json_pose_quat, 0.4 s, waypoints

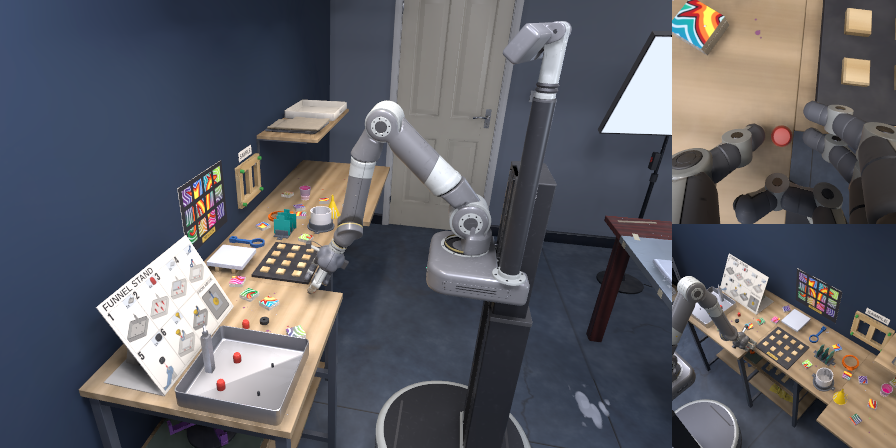R 570 -24 32, 47 4 -88, 9 -100 0, 40, tips 0 -33 176, 30 29 178, 0 31 178, -30 -25 119. Base. Camera 149 1334 951, 22 -88 -43, -97 -25 1
{"arm": {"position": [0.570, -0.024, 0.032], "rotation": [0.010, -0.969, -0.043, -0.241], "gripper": 0.040, "thumb": [0.000, -0.033, 0.176], "index": [0.030, 0.029, 0.178], "middle": [0.000, 0.031, 0.178], "ring": [-0.030, -0.025, 0.119]}, "base": [0.000, 0.000, 0.000]}

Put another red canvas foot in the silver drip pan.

{"arm": {"position": [0.570, -0.024, 0.025], "rotation": [0.010, -0.969, -0.043, -0.242], "index": [0.030, 0.029, 0.179], "ring": [-0.030, -0.025, 0.120]}}
